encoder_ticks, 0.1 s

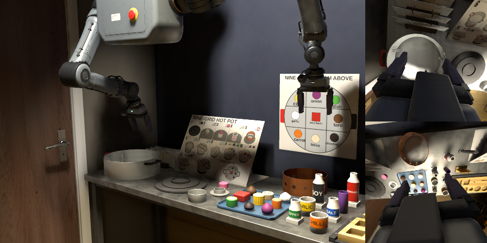R joints -47 106 9 104 -45 1 108, 376 -520 343, 9 1 -100, 9 -100 0, 94. L joints -43 -8 15 125 -19 -61 3, 246 285 217, 34 0 -94, 0 -100 0, 94. Torso joints 770. Base. Camera -1078 -1147 540, 74 66 -15, 66 -75 -3
1514,3257,2155,3229,1536,2054,3274,94,1562,1955,2215,3473,1828,1353,2083,94,770,0,0,2048

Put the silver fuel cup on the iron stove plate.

1522,3179,2099,3256,1597,1965,3188,94,1562,1955,2215,3473,1828,1353,2083,94,770,0,0,2048
